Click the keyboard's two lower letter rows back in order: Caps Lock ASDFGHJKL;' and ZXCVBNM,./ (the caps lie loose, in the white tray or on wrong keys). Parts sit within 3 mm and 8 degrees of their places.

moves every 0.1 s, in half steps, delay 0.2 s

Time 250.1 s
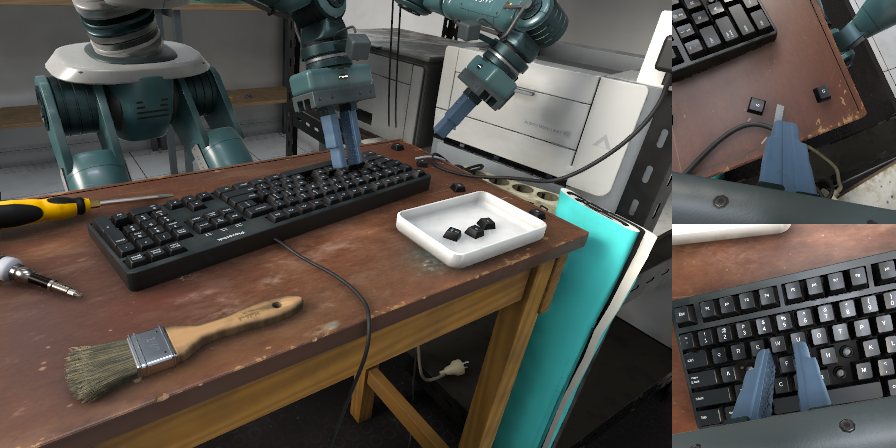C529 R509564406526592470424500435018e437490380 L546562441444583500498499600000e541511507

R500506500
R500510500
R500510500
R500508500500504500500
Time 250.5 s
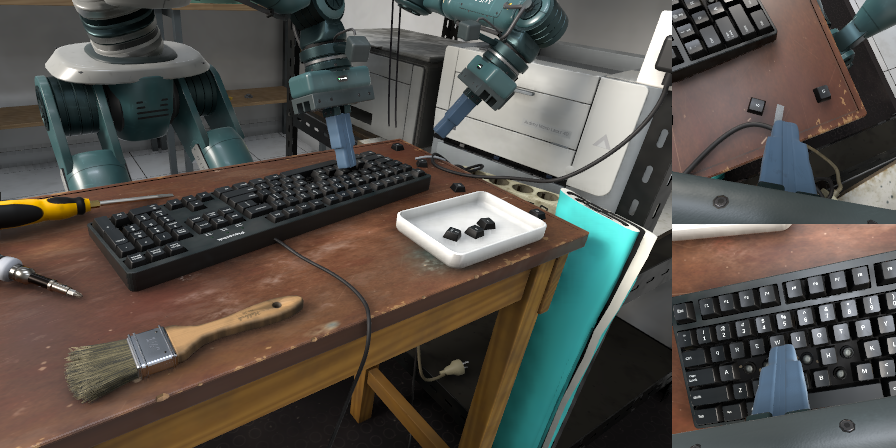C529 R508565406526592471425500434000e436491380 L546562441444583500498499600000e541511507

R500508500500508500500
R500520500
R500536500
R500538500
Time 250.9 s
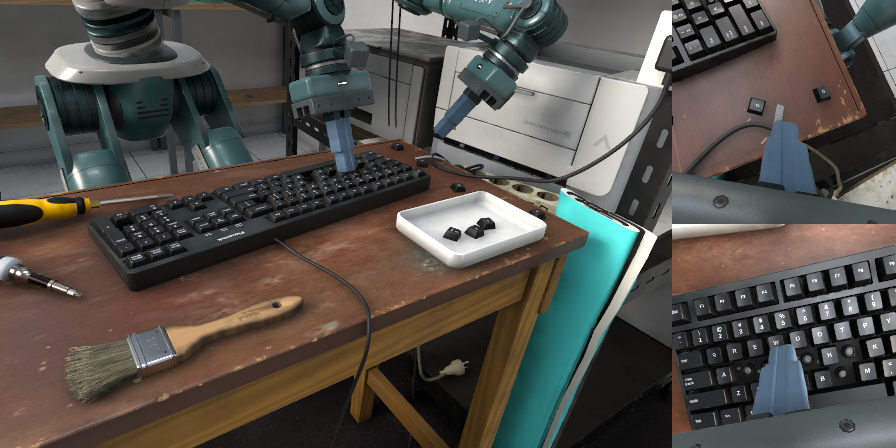C529 R508567406525592470423500436000e437492381 L546562441444583500498499600000e541511507

hold
hold
hold
L503492485502498499528
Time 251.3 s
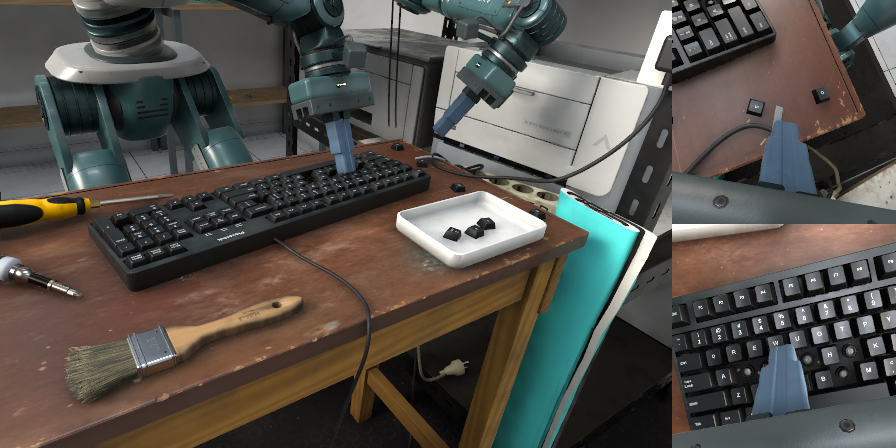C529 R508567406526591469423500437000e437492381 L545562441444583499498500600000e541511507

L504482465500496494500
L505486438499490490500
L507496418501484486500
L508504407503482482500
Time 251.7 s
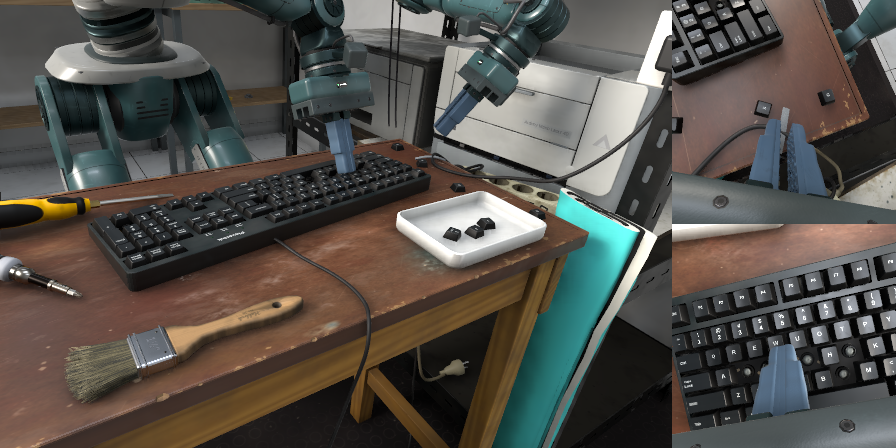C529 R508567406526591468423500437000e437492381 L546559434448585497494500600022e541510502

L506510405503482482500
L505520420503484485500
L506528440501488489500
L506532464499494493500
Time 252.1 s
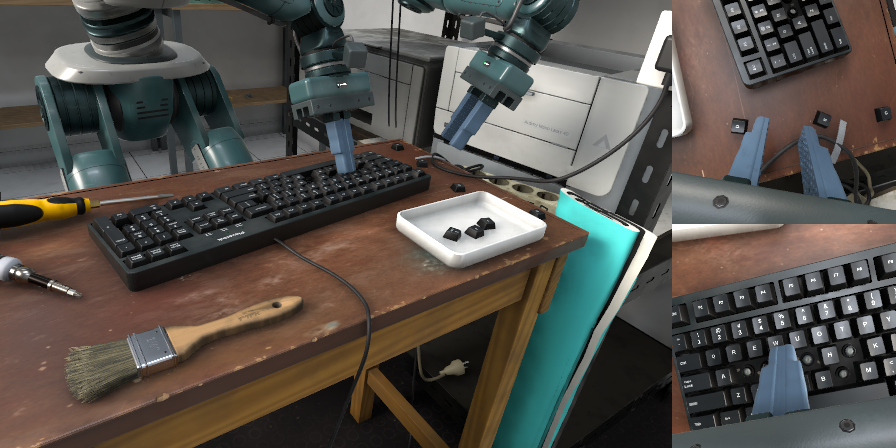C529 R508567406526591469423500436000e437492381 L546561416459591493482499598028e538508487

L504532483500498497500
L503522495
hold
hold
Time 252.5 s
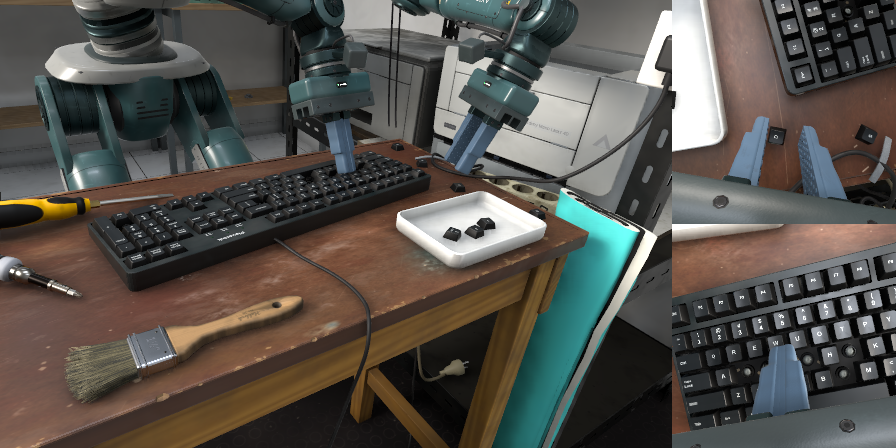C529 R508567406526591468423500437000e437492381 L547566411462592492479500598028e536510482

hold
hold
L504504499
L504506499
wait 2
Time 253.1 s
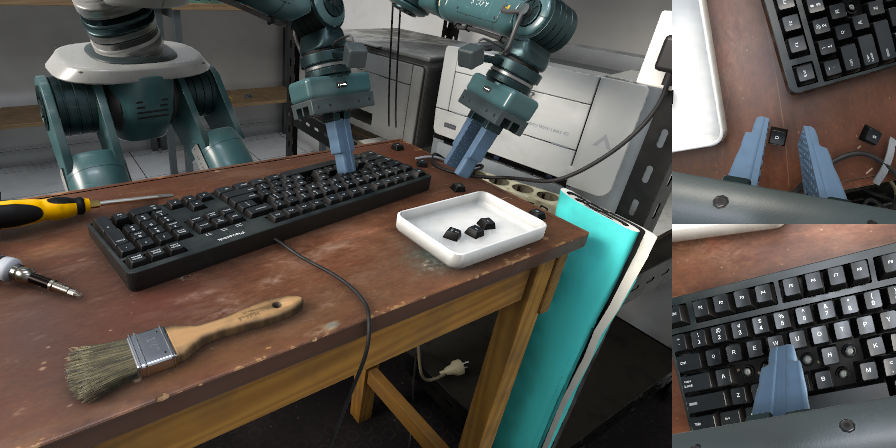C529 R508567406526591469423500436000e437492381 L547567411462592492479500598028e536510482

hold
L502514496
L503524495
L502528496
L503524497500498500500
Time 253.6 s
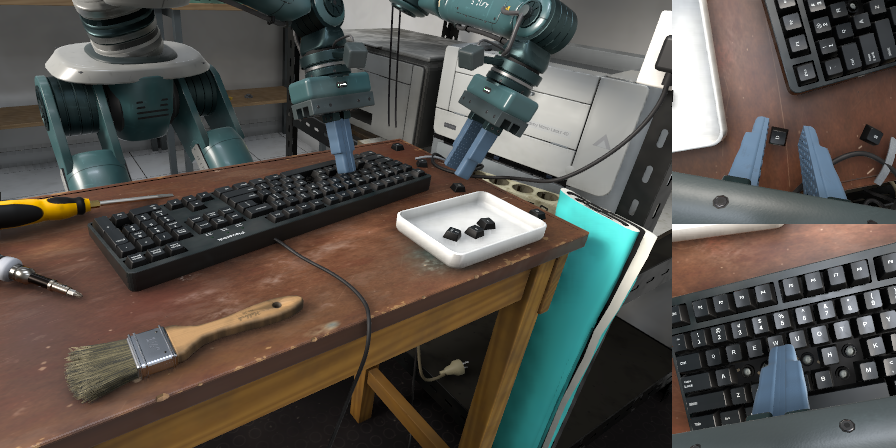C529 R508567406526591468423500436000e437492381 L547568411462592492479500598028e535510481

L503516497
L504510499
hold
L502506499
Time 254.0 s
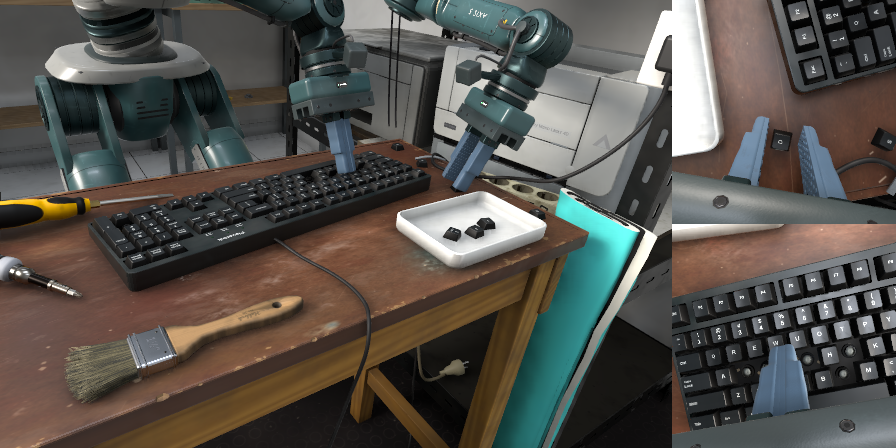C529 R508567406526591469423500436000e437492381 L547572410463592492478500598028e534511481

L502504499501500502496
hold
hold
L502504499500500500496
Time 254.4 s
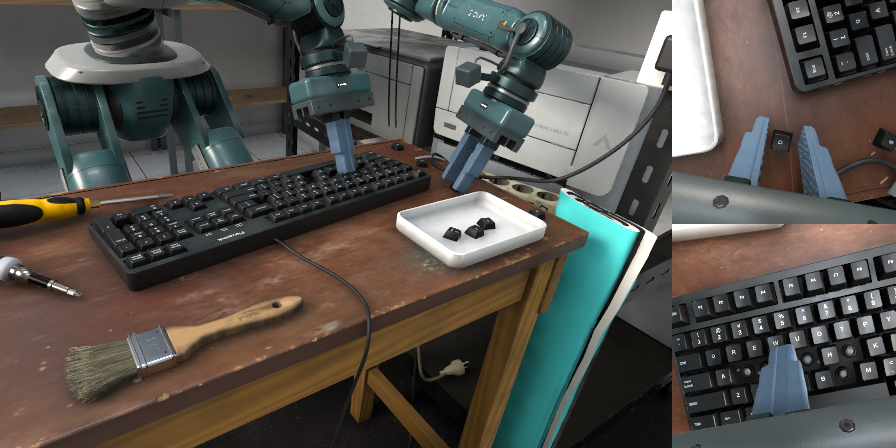C529 R508567406526591469423500436000e437492381 L547572411462592492478499598024e534511481

hold
L504504499500500500496
L503504497
L503504497500500500496
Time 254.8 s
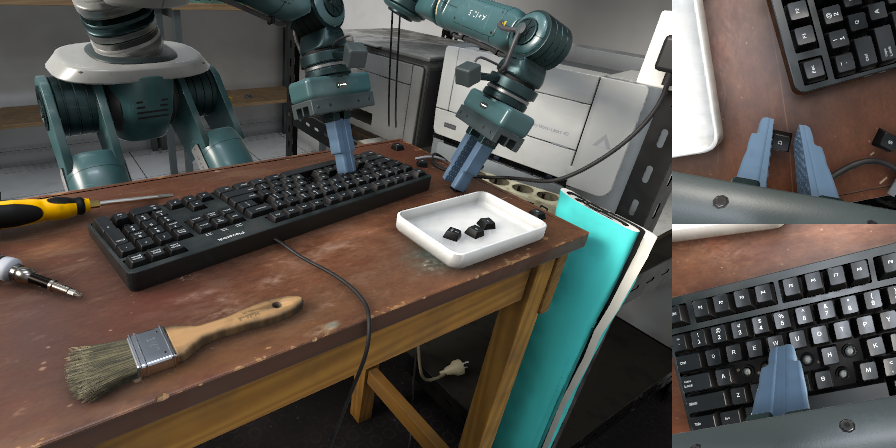C529 R508567406526591469423500436000e437492381 L547572411463592492478500598017e534511481

hold
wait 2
L502504499501500502496
hold
hold
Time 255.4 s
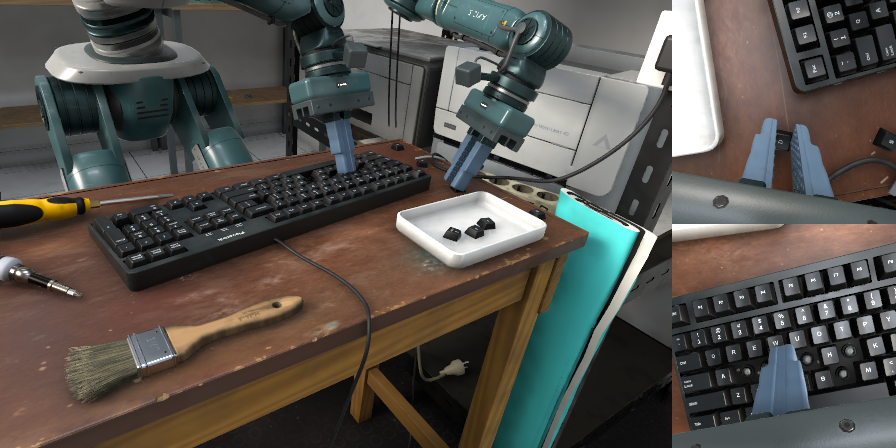C529 R508567406526591469423500436000e437492381 L547572410463592492478500598015e534511481

R500522500 L502500499
R500508500 L502492499
R500496500 L500478500
R497484500 L492462499500498500500
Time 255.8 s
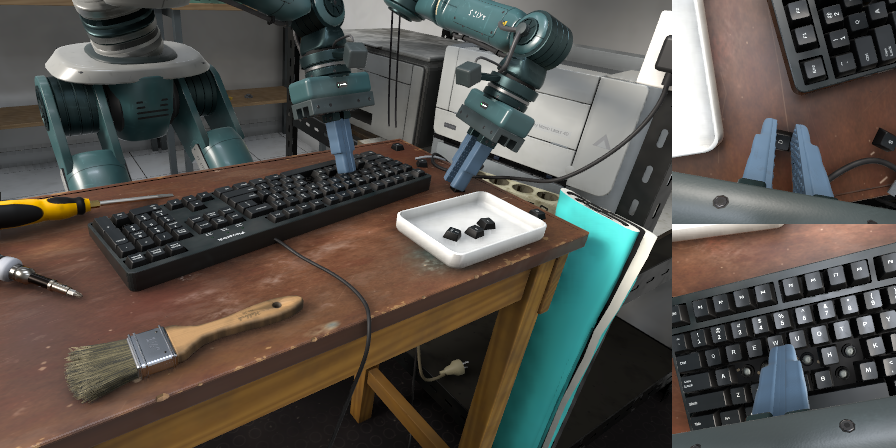C529 R508567406525592469423500436000e437492381 L547571410462592492478499598015e535511481

R493468495 L467454499500490500500
R483464486500502500500 L441456498500480500500
R463468469501502502500 L415472499498470501500
R443474451504500502500 L401486500498462501500
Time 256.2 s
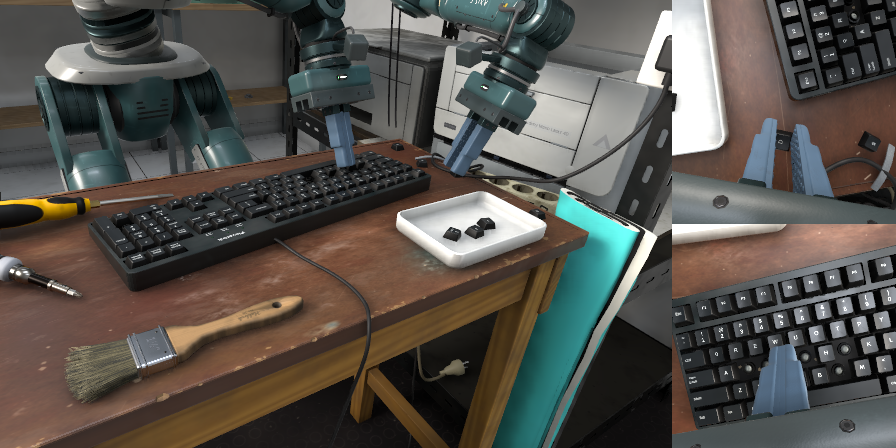C529 R507561404525592470423500437000e435489379 L540562410464593490471499596015e537510487

R427480439505500503500e424472441 L398496500500460503500
R419486432504500505500 L404500498501462502500
R416492432505500506500 L416506497500468500500
R419496432505500506500 L435510498498476501500
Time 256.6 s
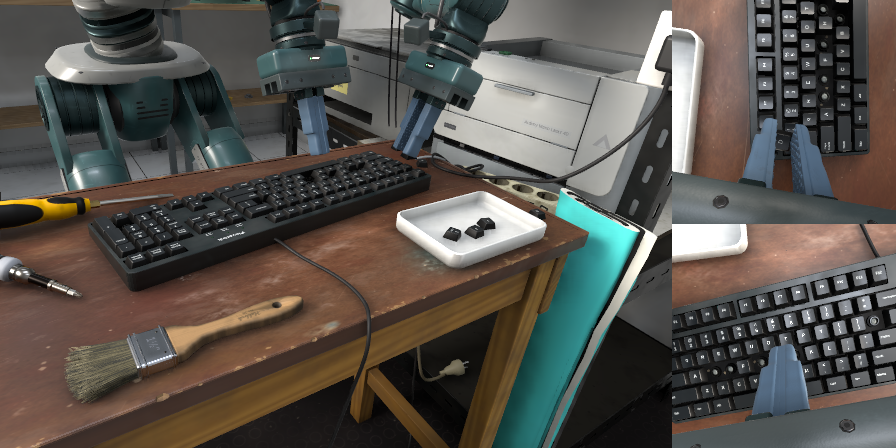C529 R494557394523593472422500437000e420483367 L522560410467592480448500586015e538514496

R422496435504500505500 L456516501498484501500
R425498440505500503500 L474520501
R438502448e425490483 L489514499
R450506456503500503500
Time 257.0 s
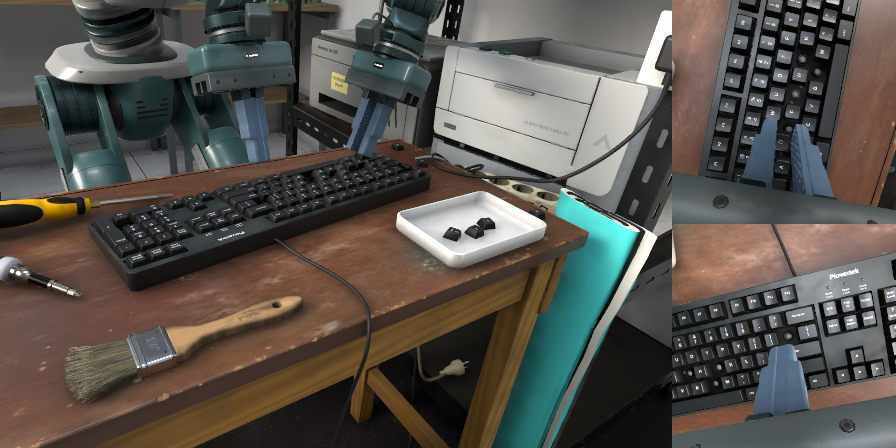C529 R475555378520595476423500437000e399482359 L509563410471592475435500576015e537517498

R464508470
R476512481
R489510491
hold
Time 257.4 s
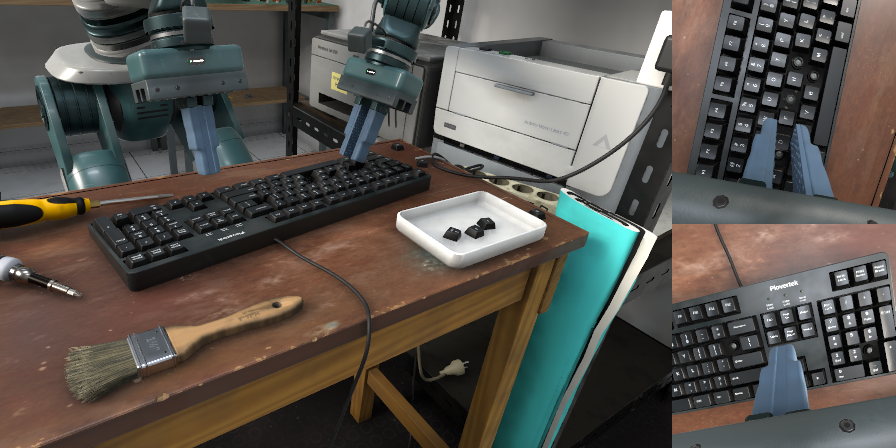C529 R467556371519595477423500437000e389481357 L508563410470592475435500576015e537517497

R500502500
hold
hold
hold
L498500501
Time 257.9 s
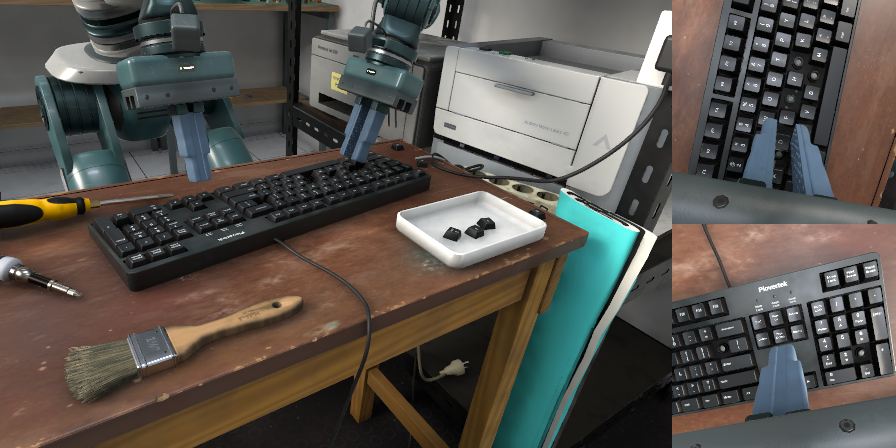C529 R466557371519595477423500437000e389481357 L509563410471592475436500576015e537517497

hold
L498500501
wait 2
L498508501500498500500
L497514500
L497518500
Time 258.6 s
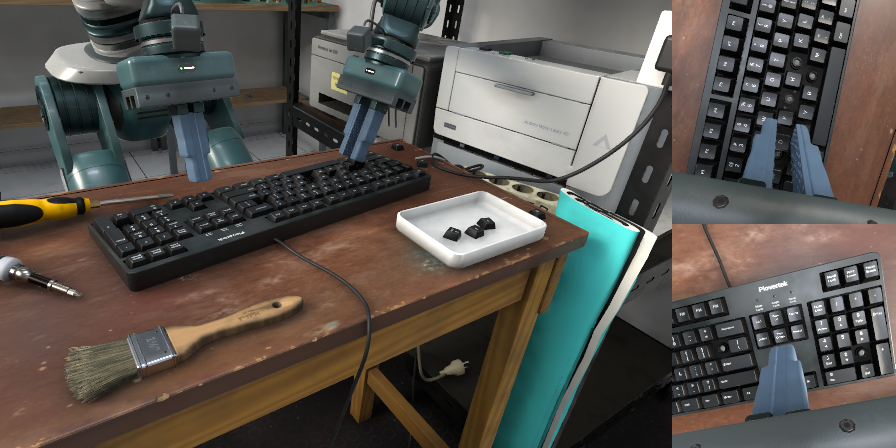C529 R466557371519595477423500437000e389481357 L508563410471592475435500576015e537518498

L499516498
L500512500
L500508500500498500510
L500506500500498500505
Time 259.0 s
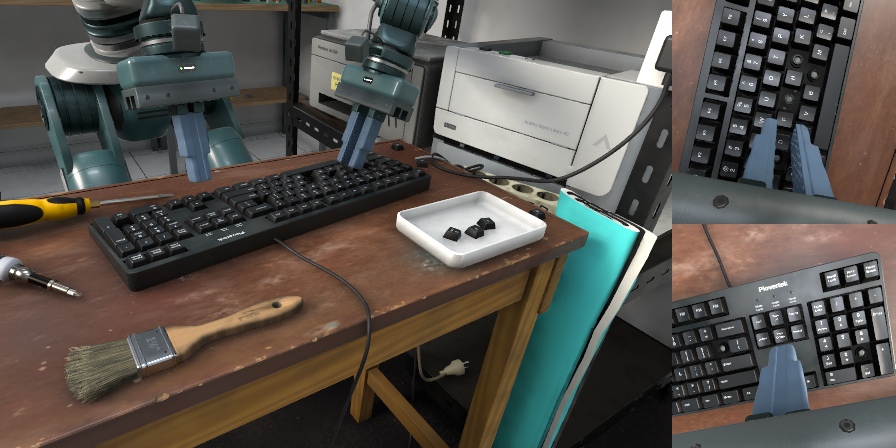C529 R466557371519595477423500437000e389481357 L508567410471592475435500576015e536519498

hold
hold
hold
L498498501
